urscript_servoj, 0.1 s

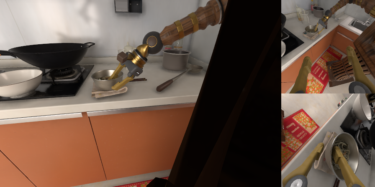R joints 99 82 53 111 97 20 -59, 468 -352 60, 55 44 -71, 84 -34 43, 26. L joints 139 -7 -3 92 -118 82 -109, 460 44 283, -25 -81 -53, -92 3 39, 100. Torso joints 387. Camera 141 -74 255, 50 -71 -50, -81 -58 1
servoj([1.7349, 1.4236, 0.9312, 1.9313, 1.6874, 0.3432, -1.0243]) # right
rq_move(189) # right
servoj([2.4337, -0.1153, -0.0440, 1.5996, -2.0559, 1.4295, -1.8989]) # left
rq_move(0) # left
set_torso([0.387])

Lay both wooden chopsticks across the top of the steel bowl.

servoj([1.7580, 1.4422, 0.9380, 1.9485, 1.6748, 0.3817, -1.0081]) # right
